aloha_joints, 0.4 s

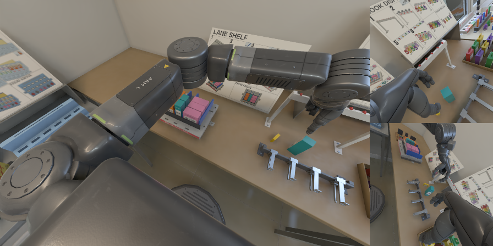R joints 94 107 -69 120 119 -76 -28, 295 -404 209, 0 1 -100, 71 70 1, 79, tips 15 0 124, 24 94 126, 6 94 125, -10 40 66, -21 39 60. L joints 98 -4 -86 80 67 -67 67, 472 -214 162, -9 -17 -98, -90 44 0, 48, tips 15 -16 125, 24 -78 125, 6 -78 125, -10 -40 66, -21 -39 60. Torso joints 270. Base. Head 29 52. Camera 85 33 499, 49 30 -82, 49 -87 -3
[1.719, -0.069, -1.507, 1.393, 1.167, -1.167, 1.163, 0.50, 0.015, -0.016, 0.125, 0.024, -0.078, 0.125, 0.006, -0.078, 0.125, -0.010, -0.040, 0.066, -0.021, -0.039, 0.060, 1.649, 1.862, -1.208, 2.101, 2.075, -1.326, -0.497, 0.82, 0.015, 0.000, 0.124, 0.024, 0.094, 0.126, 0.006, 0.094, 0.125, -0.010, 0.040, 0.066, -0.021, 0.039, 0.060, 0.270, 0.000, 0.000, 0.000, 0.511, 0.909]

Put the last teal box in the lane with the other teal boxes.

[1.668, -0.144, -1.568, 1.326, 1.088, -1.131, 1.264, 0.50, 0.015, -0.015, 0.125, 0.024, -0.078, 0.125, 0.006, -0.079, 0.125, -0.010, -0.041, 0.066, -0.020, -0.039, 0.060, 1.649, 1.862, -1.208, 2.103, 2.075, -1.325, -0.495, 0.83, 0.015, 0.000, 0.124, 0.024, 0.093, 0.125, 0.006, 0.094, 0.125, -0.010, 0.040, 0.066, -0.021, 0.039, 0.059, 0.270, 0.000, 0.000, 0.000, 0.510, 0.909]
